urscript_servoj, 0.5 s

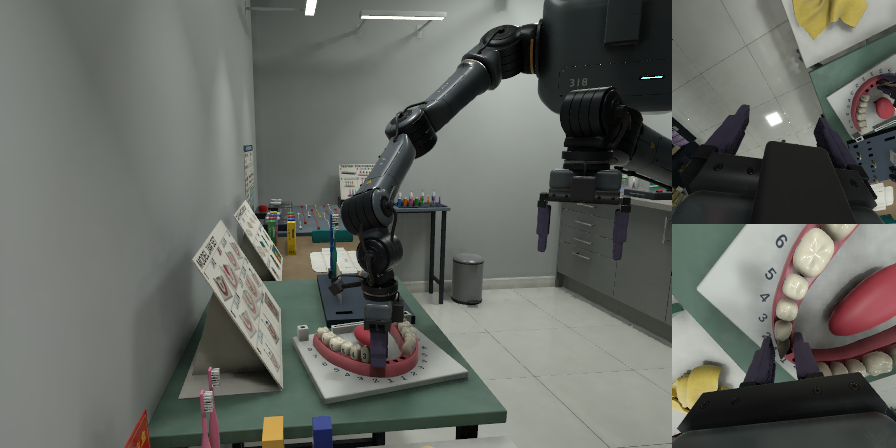R joints 47 30 -69 41 -60 -20 -21, 517 -354 55, -1 1 -100, -94 -33 1, 28. L joints 23 -10 -37 91 15 -115 24, 462 -33 299, 0 0 -100, 0 -100 0, 94. Torso joints 679. Base. Camera 1256 -12 467, -85 -50 -18, -51 86 -1
servoj([0.8268, 0.5313, -1.1978, 0.7148, -1.0504, -0.3461, -0.3659]) # right
rq_move(178) # right
servoj([0.3955, -0.1701, -0.6512, 1.5827, 0.2595, -2.0111, 0.4265]) # left
rq_move(0) # left
set_torso([0.679])
set_base([0.000, 0.000, 0.0000])

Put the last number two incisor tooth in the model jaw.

servoj([0.8557, 0.7420, -1.1877, 1.1204, -1.2183, -0.3841, -0.2543]) # right
set_base([0.000, 0.000, 0.0001])
